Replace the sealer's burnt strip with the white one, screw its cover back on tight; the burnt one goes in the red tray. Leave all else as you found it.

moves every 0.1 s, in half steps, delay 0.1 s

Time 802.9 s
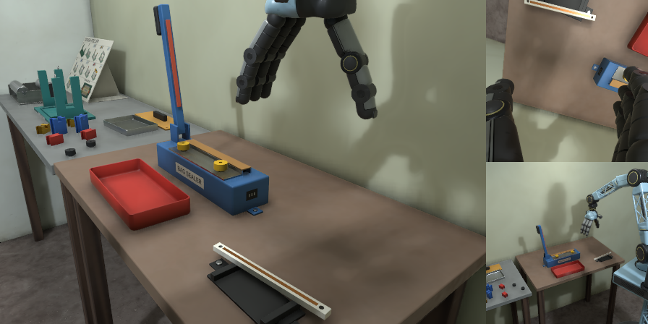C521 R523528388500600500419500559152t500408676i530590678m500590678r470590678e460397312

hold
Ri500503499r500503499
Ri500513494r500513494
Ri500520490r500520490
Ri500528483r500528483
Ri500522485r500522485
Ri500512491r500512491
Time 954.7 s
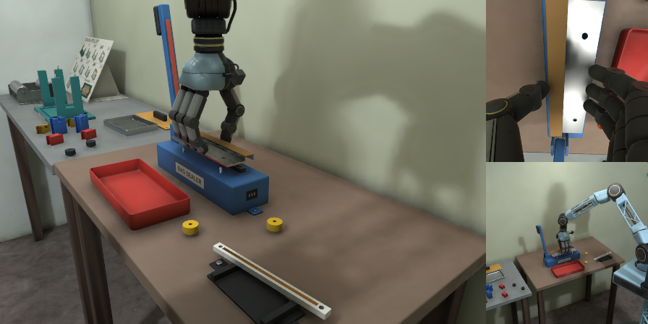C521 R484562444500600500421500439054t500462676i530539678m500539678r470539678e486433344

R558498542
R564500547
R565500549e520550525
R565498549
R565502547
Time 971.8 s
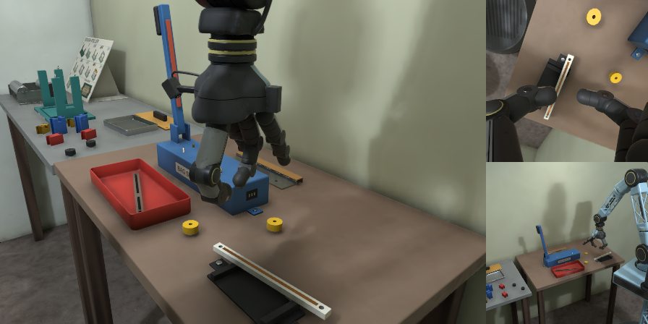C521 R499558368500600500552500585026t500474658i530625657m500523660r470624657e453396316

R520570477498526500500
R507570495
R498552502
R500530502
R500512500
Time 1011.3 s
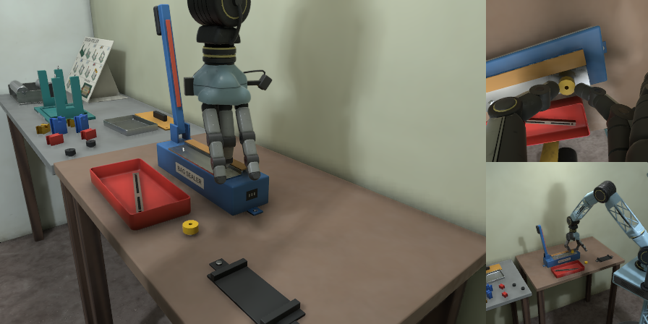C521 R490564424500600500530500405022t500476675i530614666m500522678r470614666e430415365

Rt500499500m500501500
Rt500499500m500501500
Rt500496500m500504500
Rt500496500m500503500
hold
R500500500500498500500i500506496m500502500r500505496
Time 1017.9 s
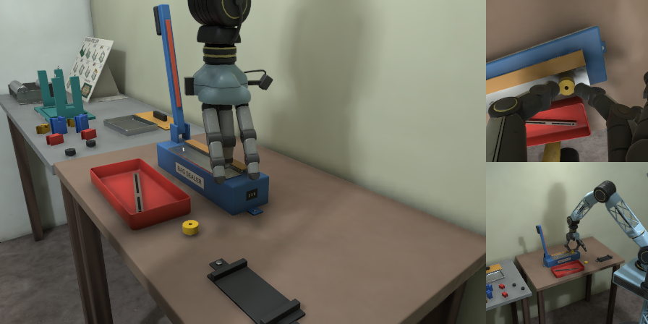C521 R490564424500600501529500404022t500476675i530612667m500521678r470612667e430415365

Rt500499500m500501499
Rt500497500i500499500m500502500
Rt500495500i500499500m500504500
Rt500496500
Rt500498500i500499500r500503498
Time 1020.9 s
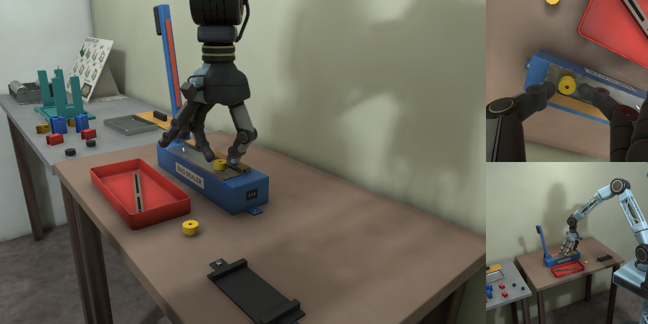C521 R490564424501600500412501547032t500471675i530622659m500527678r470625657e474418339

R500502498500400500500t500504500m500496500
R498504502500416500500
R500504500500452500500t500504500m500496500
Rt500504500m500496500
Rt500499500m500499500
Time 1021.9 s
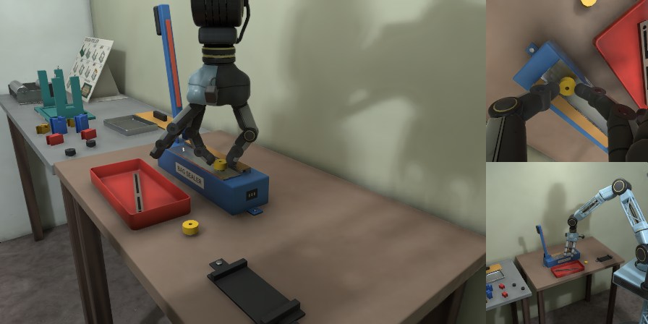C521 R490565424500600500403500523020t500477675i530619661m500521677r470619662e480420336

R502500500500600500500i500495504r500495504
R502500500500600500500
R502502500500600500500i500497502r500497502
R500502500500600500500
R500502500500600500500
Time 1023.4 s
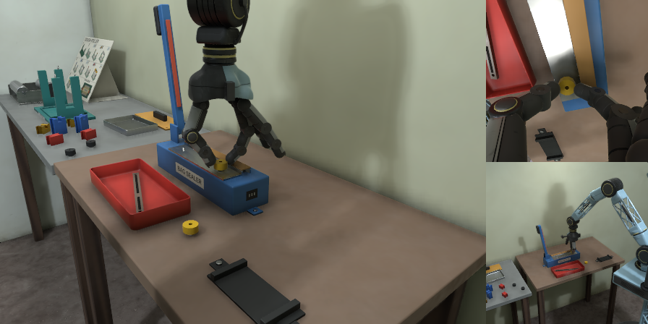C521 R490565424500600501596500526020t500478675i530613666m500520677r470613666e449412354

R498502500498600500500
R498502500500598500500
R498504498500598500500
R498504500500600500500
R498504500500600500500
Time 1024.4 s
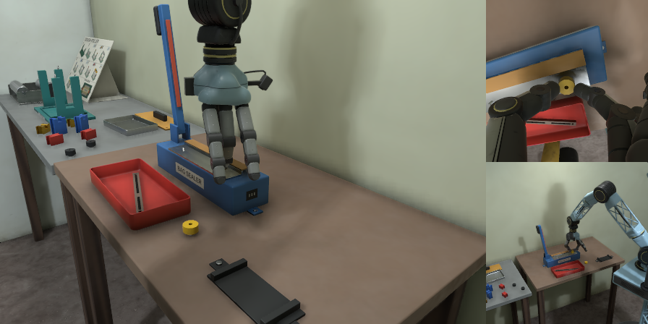C521 R490564424500600500530500405020t500477675i530613666m500520677r470613666e430415365

Rt500499500m500501500
Rt500498500m500501500
Rt500496500m500504500
hold
Ri500501499r500501499
R502500500500498500500t500498500i500506495m500502500r500506495
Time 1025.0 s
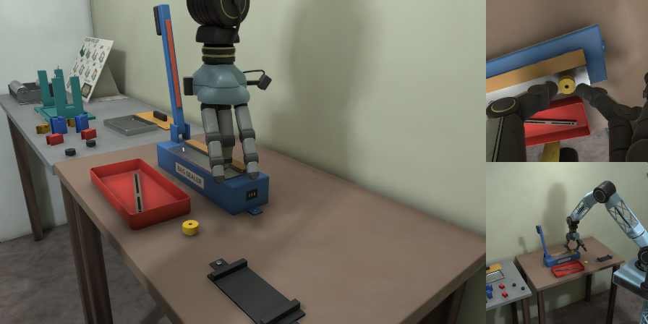C521 R490564424500600500530500404027t500474675i530613666m500524677r470613666e430415366

R500500500500468500500i500509493r500509493
R500500500500428500500t500498501i500509494m500502501r500509493
R500498498500402500500i500506496
R502498498502396500500i500503497r500503497
R500498500502396500500e549490469
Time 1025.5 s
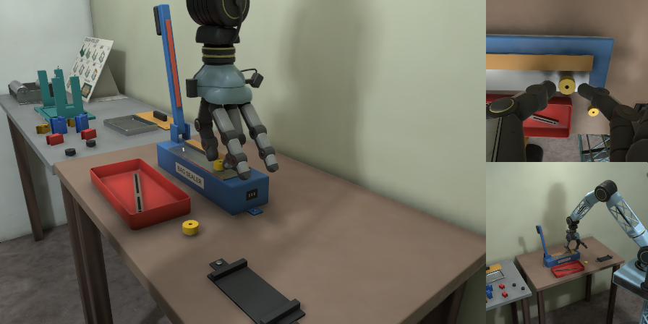C521 R490564424501600500565499424032t500471676i530623658m500527678r470623659e434414363

R500500500500398500500i500501499
R500500500500398500500i500503497r500501499
R500500500500398500500i500503497
R502498500500396500500i500505496
R502498498500396500500
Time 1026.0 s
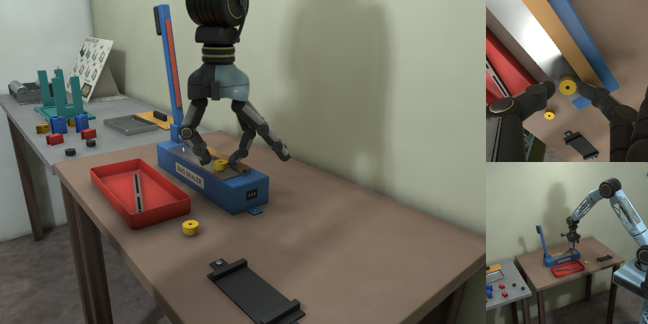C521 R490564424501600500600499506033t500471676i530620661m500527678r470624657e445412356

R500500500500398500500i500505496
R500500500500398500500i500504497
R500500500500398500500i500502498
R500498498500398500500
R500500498500398502500
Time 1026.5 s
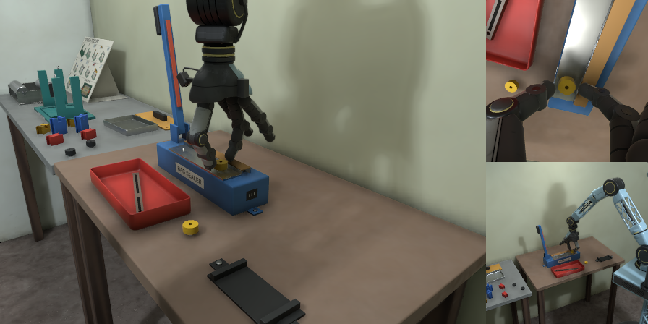C521 R490564424501600500564499577033t500471676i530625657m500527678r470624657e455412350

R500500500500398502500e549512471
R502500500500396500500
R502498500500396500500
R500498500500398500500
R500500500500398500500
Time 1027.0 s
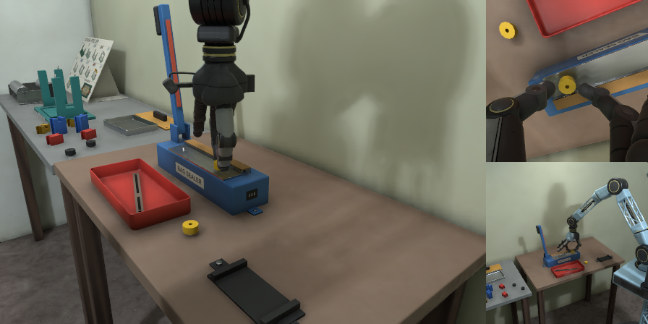C521 R490564424500600500469500595033t500471676i530623659m500527678r470624657e466415343

R500502498500398500500
R500500498500398500500
R502500500500398500500
R502500500500396500500e549524473
R500500500500396500500
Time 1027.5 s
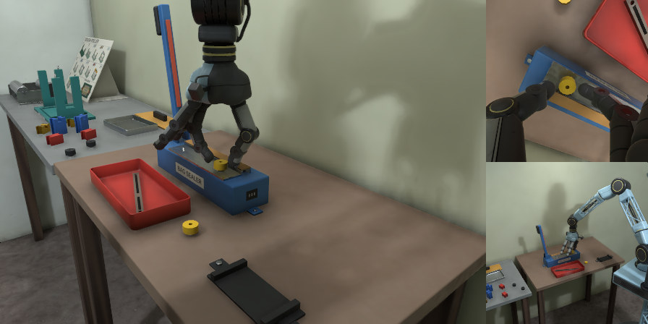C521 R490564424500600500406500534033t500471676i530623659m500527678r470624657e476419337

R500500500500398500500t500502500i500502498m500499500
R500500500500398498500t500505500m500495500
R500502500500400500500t500506500
R500502500500430500500t500505500m500495500
R502504500500470500500t500502499m500497499
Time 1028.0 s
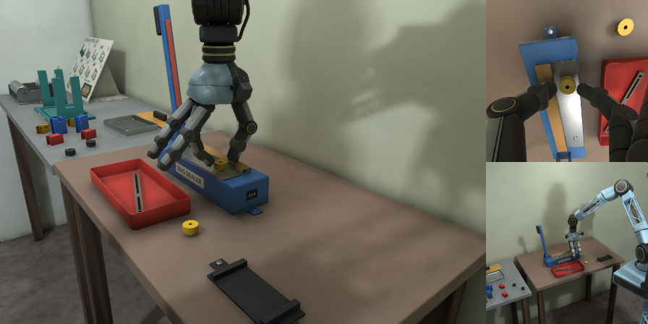C521 R490564424500600500416500446027t500474676i530622659m500524678r470624657e488425331

Rt500505498i500501499m500492497r500498502
R500502500500504500500i500499501r500497503
R500500500500532500500i500498502m500493498r500496504
R500500500500570500500i500498502r500494505e475482514
R500500502500596500500r500493506
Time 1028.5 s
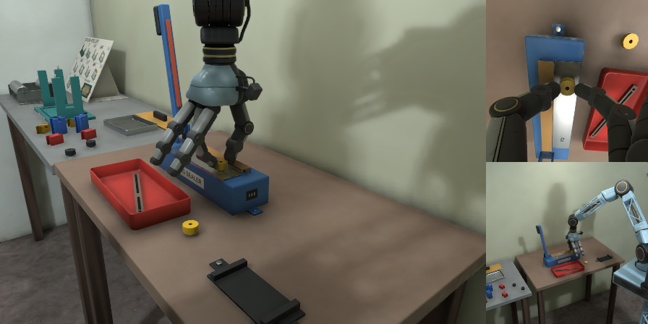C521 R490565424500600500419500441019t500479675i530620661m500521677r470622659e488426331

R500502502500604500500r500494505
R502502500500604500500r500495503
R500502500502602500500r500498501
R502502500502602500500r500499501
R502502500500602500500
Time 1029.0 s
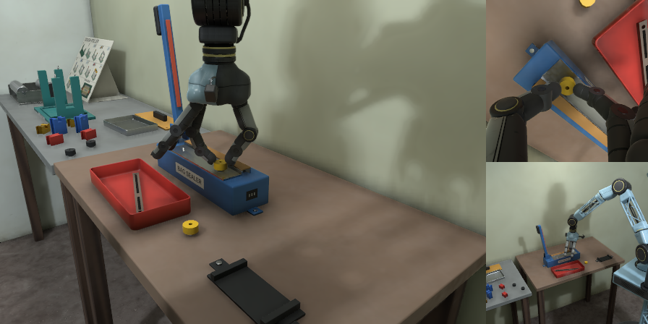C521 R490565424500600500401500515016t500480674i530618663m500519677r470613666e478420336

R502502500500602500500
R502504500500602500500r500500499
R502504498500602500500r500502498
R500504498498604500500r500501499
R500504498498604500500r500499500
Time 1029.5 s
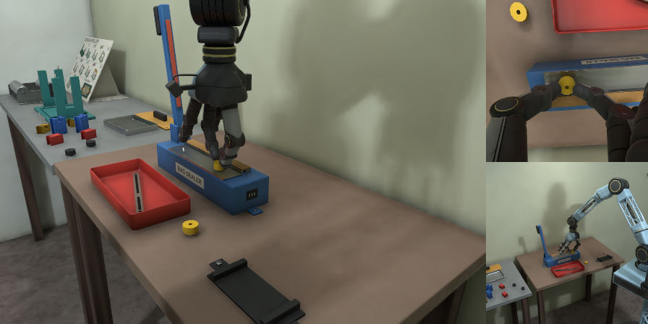C521 R490564424500600501458499591016t500479674i530618663m500519677r470614666e467415343

R502504498500602500500e464494523
R502504498500602500500r500499501
R501504496500602500500t500502500
R500504498498602500500
R500504498498602500500
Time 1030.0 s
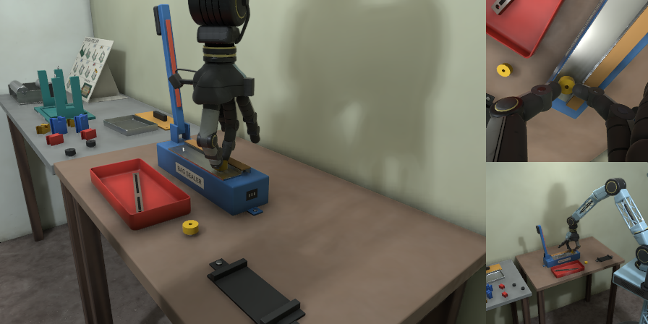C521 R490564424500600501546499589016t500479674i530618663m500518676r470614666e457413349

R500504498500602500500
R500504498500602500500
R498504498500602500500
R498506498500602502500
R498506498500602500500
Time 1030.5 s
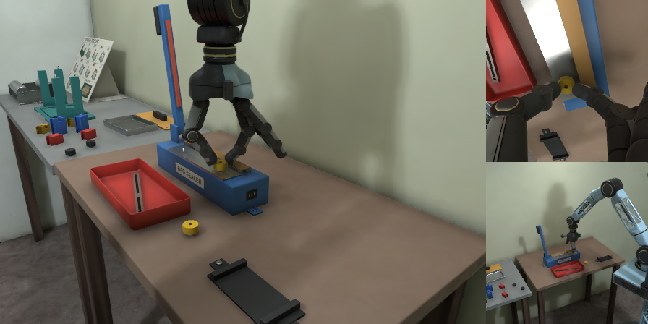C521 R490564424500600500598500520015t500479675i530618663m500518676r470614666e447412355

R498506498498600500500m500497500
R498504498498570500500t500501500i500501500m500499500
R498502500t500499500i500501500m500501500
R500500498500506500500
Rt500499500m500501500
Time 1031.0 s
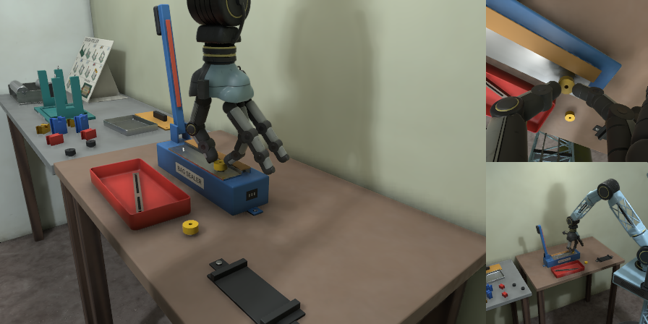C521 R490564424501600500589500454015t500479675i530618663m500518676r470613666e439413360

Rt500499500i500499501m500502500
Rt500497500m500503500
Rt500493500i500501499m500506500r500503498
Rt500491500i500504497m500506501r500507495
Rt500494501i500505495r500508494
R500500500500484500500t500497501m500503502r500507494
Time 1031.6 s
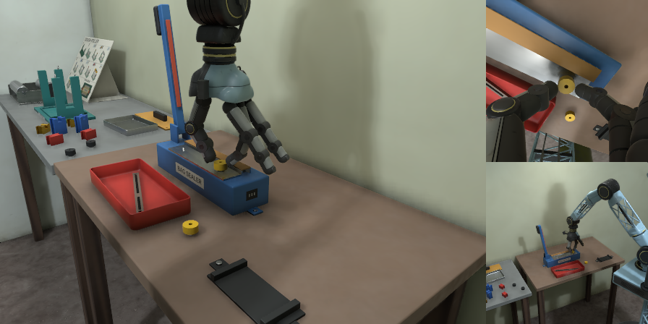C521 R490564424501600500589500454027t500473675i530618663m500523677r470617664e439413360

R500500500500448500500i500504496m500502501
R500500500500416500500i500503497r500503497
R500500500500400500500m500501500r500504497
R500500500500398500500r500504496e547498473
R500498500500398500500r500503497
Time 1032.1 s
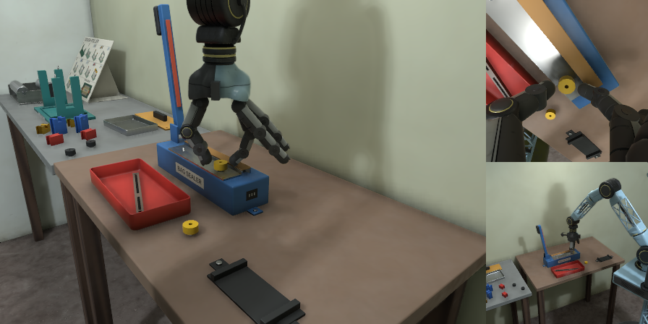C521 R490564424501600500600499493033t500470676i530624657m500526678r470621660e444412357

R500498500500398500500i500501500r500501499
R500500500500398500500
R500500500500400500500
R500500498500400500500
R500500500500400500500
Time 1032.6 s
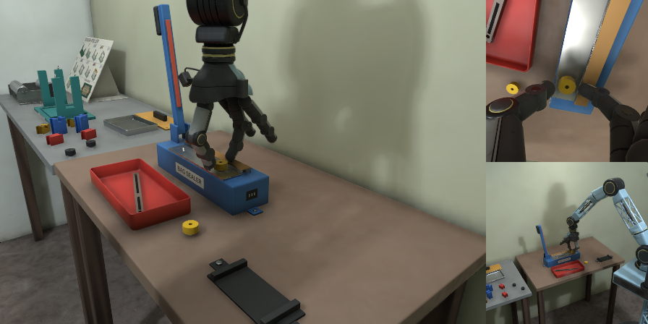C521 R490564424501600500560499580034t500470676i530625656m500527678r470625657e455412350

R500500500500398500500
R500500500500398500500
R500500500500398500500
R500500500500400500500
R502500500498400500500
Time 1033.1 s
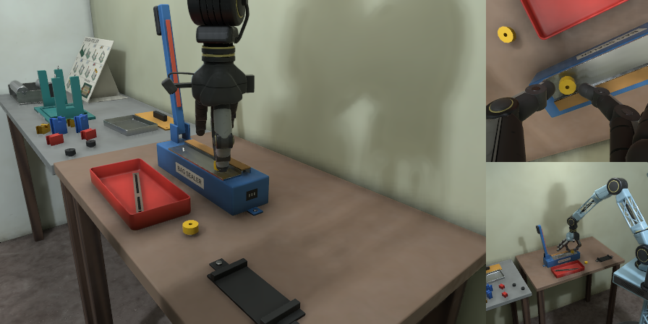C521 R490564424501600500474500597034t500470676i530625657m500527678r470625657e465414344

R500500500498400500500e549518473
R500500500500398500500
R502500500500398500500
R500500500500400500500
R498500502500400500500
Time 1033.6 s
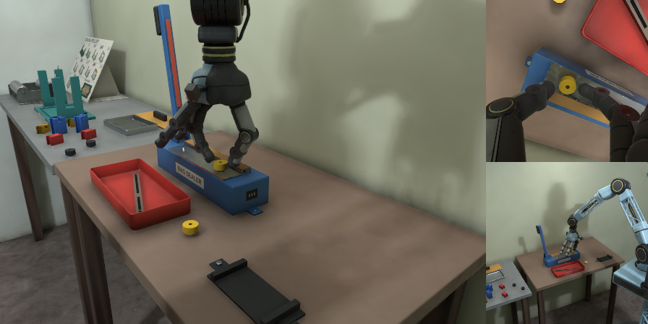C521 R490564424501600500408501540034t500470676i530625657m500527678r470625657e476418338

R500500500500400500500
R500500500500398500500t500503500m500497500
R500502500500398500500t500505500m500495500
R500504500500414500500t500505500m500495500
R502504498500452500500t500505500m500495500
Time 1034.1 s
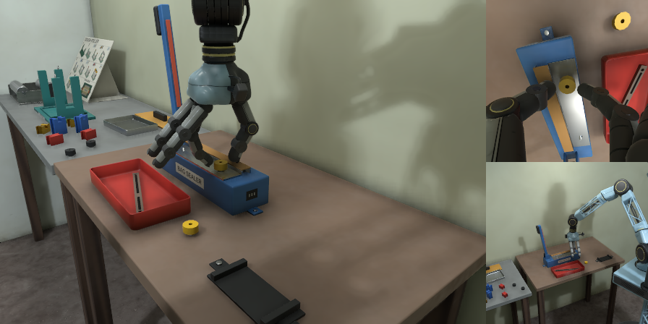C521 R490564424500600500412500453030t500472676i530625657m500525678r470625657e487425332

R500502500500484500500t500501500m500498500
Rt500505498i500498502m500492497r500497502
R500500500500516500500i500496503r500494505
R500502500500552500500t500505499i500495504m500492498r500493506
R500500500500584500500i500496503
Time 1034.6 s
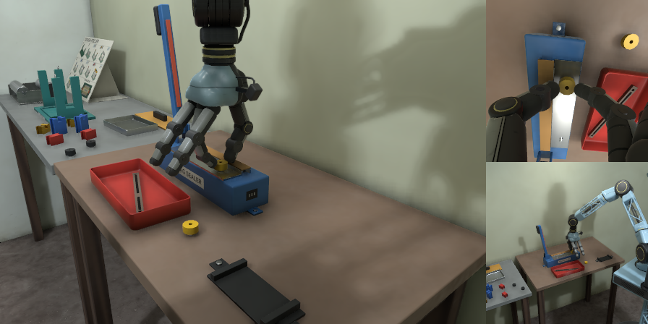C521 R490565424500600500422500438020t500477675i530623658m500521677r470622659e489426331

R500500502500598500500t500502500i500494505m500493498r500495504e462476522
R500502500500600500500t500503499i500494505m500493498r500496503
R500502500500600500500m500493498
R500502500500600500500r500498501
R500502500500600500500i500499500
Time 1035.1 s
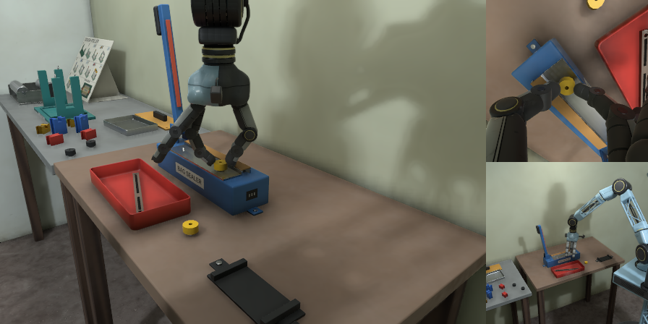C521 R490565424500600500401500514018t500478675i530615665m500520678r470615665e480420336

R500502500500600500500
R500502500500600500500
R500502498500600500500
R500502498500600500500
R500502498500600500500
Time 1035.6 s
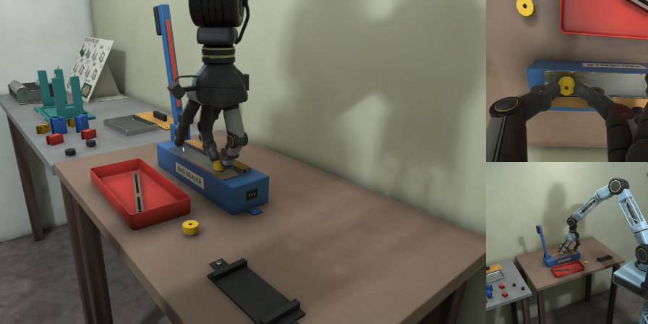C521 R490565424500600500448500585018t500478675i530614665m500520678r470614665e468416342

R500502498500600500500
R500502498500600500500
R498502498500600500500
R498504498500600500500
R498504498500600500500e468498521
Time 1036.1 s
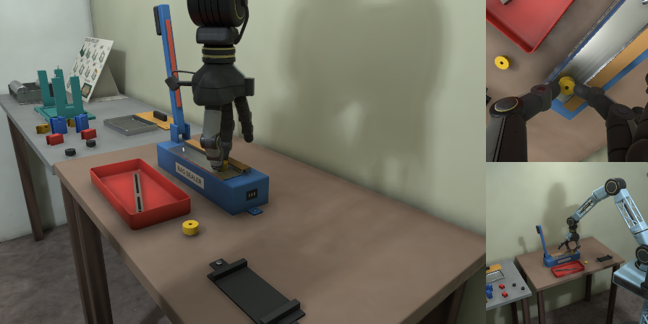C521 R490565424501600500533500594018t500478675i530614665m500520678r470614665e458413349

R498504498500600502500
R499504496500600502500
R499504496500598500500
R498504498498598500500
R498504498498600500500
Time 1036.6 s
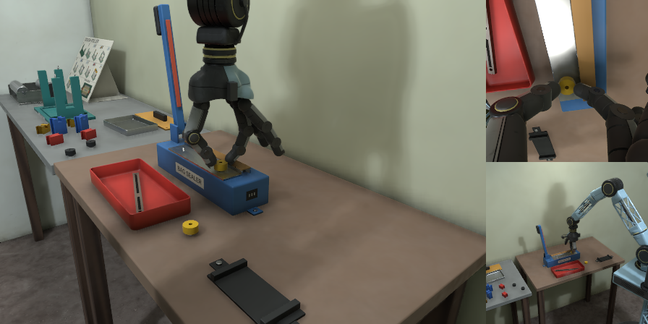C521 R490565424500600501594499534018t500478675i530614665m500520678r470614665e449412354

R496504497500600502500i500499501m500493498r500500501
R496502497500586500500t500502500m500496499
R498502498500548500500t500501500i500499500m500499500r500499500
R496500497498516500500t500499500i500500499m500501500r500502498
Ri500501499m500501500r500502498
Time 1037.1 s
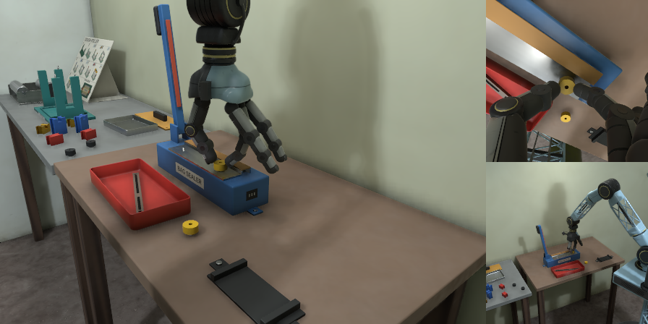C521 R490564424501600501592500461018t500478675i530613666m500520678r470614666e440413359

Rt500498500m500501500r500500499
Rm500502500
Rt500495500m500505500
Rt500495500i500505497m500507500r500505497
Ri500507495m500505500r500508494
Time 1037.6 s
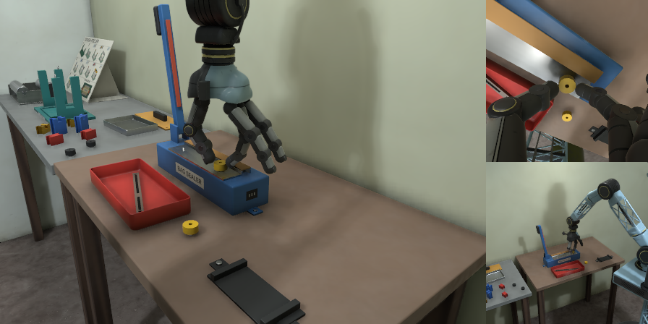C521 R490564424501600500592499461026t500475675i530614665m500524678r470613665e440413359

Rt500500501i500509493m500499500r500510492
R500502500t500504500m500496500
R500506500
R500508500t500505500m500495500r500502499
R500506500t500504500i500501499m500495500
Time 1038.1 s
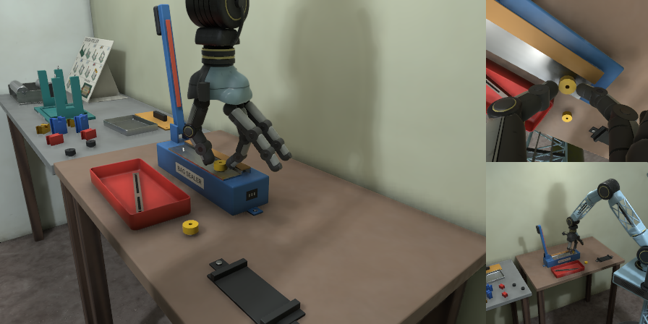C521 R490565424501600500592499461025t500476675i530624658m500524678r470624657e440413360

Rt500501500m500496499
R500502500500502500500t500510496i500496504m500482493r500495505
R500502500500518500500t500519491i500493506m500469485r500493506
R500502502500540500500t500524489i500493506m500463481r500493506
R500502502500556500500i500492506m500464482r500492506
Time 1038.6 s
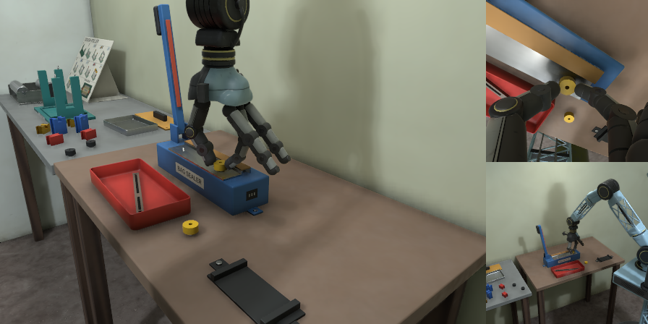C521 R490566424500600500589500454020t500478675i530620661m500521677r470620661e440413360

R502502502500560500500i500492506r500492506
R501506504500562500500t500519492i500492506m500471487r500492506
R499510506500560500500t500513495i500492505r500492505
R499510504500560500500i500492505m500473487r500492505
R501512504500560500500t500514494i500493504m500472486r500494504
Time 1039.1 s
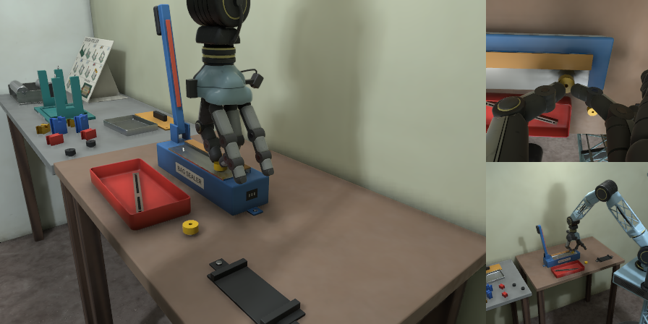C521 R490564424500600500555500416007t500486672i530608670m500516675r470608670e434414363

R501512504500562500500i500493504m500471485r500493504
R501512504500560498500i500494503
R501510504500542498500t500510496i500501500m500477490r500500499
R501510504500520500500t500497501i500514492m500493498r500513491
R501508504t500487503i500516489m500508502r500516490
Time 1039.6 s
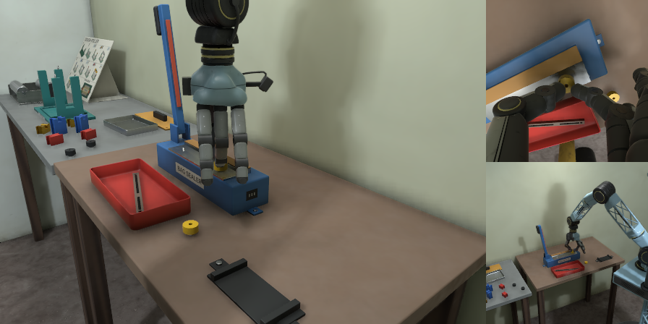C521 R490564424501600501514500401007t500486672i530603673m500516675r470602673e428415367

R502506502t500484504i500513490m500512503r500519487
R502504502t500482505m500514504r500513490
R502502500t500483504i500507495m500511503
R502496500t500493501m500503500
Rt500500499m500499500r500503497
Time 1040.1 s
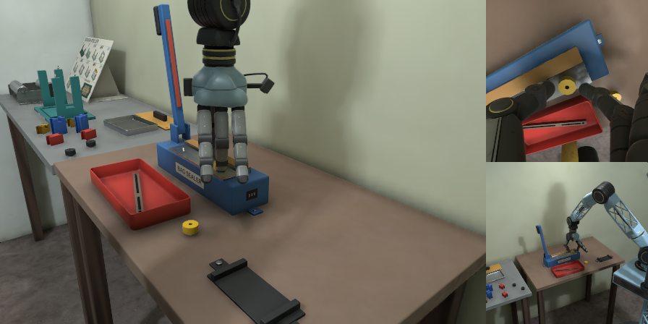C521 R490565424500600500513500401038t500468676i530615665m500529679r470622659e428416367

Rt500502499i500505496m500498499
Rt500503500i500505496
Ri500505496r500504496
R500496500500496500500i500505495
R500486500500484500500
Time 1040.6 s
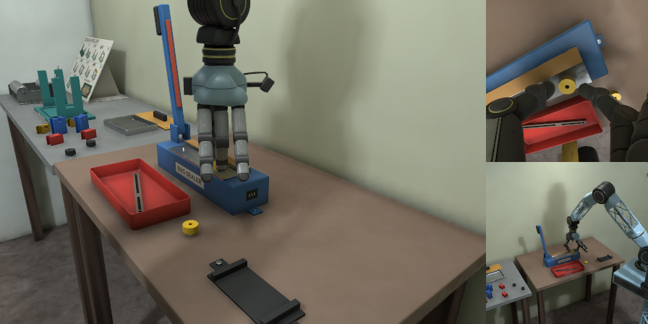C521 R490564424500600500513500401034t500470676i530621660m500527678r470622659e428416367

R497474493500464500500
R492464476500438500500
R485466455500416500500t500497500m500503500
R478476434500404500500
R472490423500400500500t500497500m500503500
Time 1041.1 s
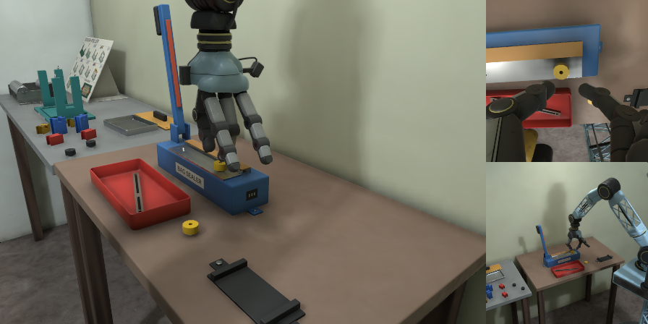C521 R488558418500600500558500418036t500469676i530624657m500528678r470622659e430409359

R469498416500400500500
R469502414500402500500
R469510416498404500500
R473524427498416500500
R482548450498442502500
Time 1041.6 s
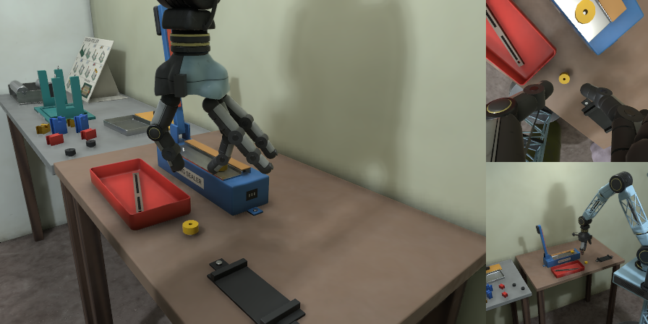C521 R481558399501600501599499483040t500467676i530624657m500531678r470622659e434399341

R490564472500468502500
R496572489
R499560496500496500500
R500540500
R500522502
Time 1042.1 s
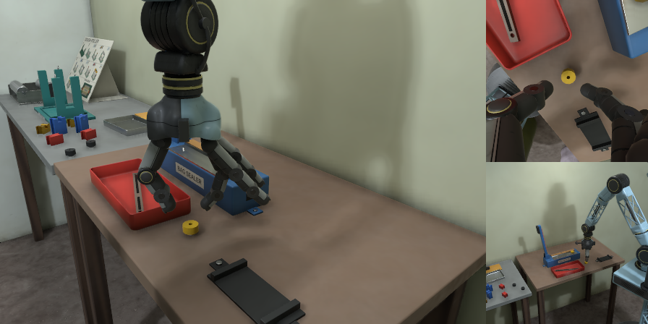C521 R478572392500600500599500513040t500467676i530624657m500531678r470622659e442403345

R500508500
hold
hold
hold
R500510500
R502520500
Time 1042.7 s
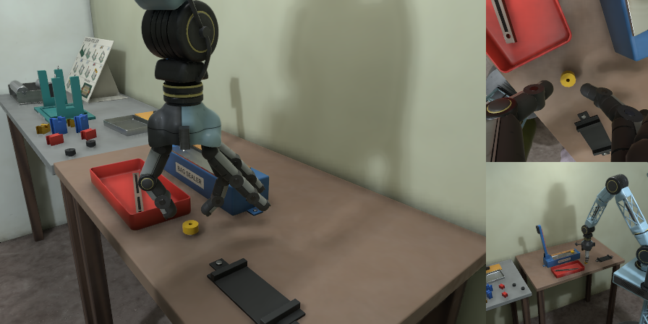C521 R478575392500600500599500513040t500467676i530624657m500531678r470622659e443405347

R502530500
R502530498
R500526498
R500518500
R500510500
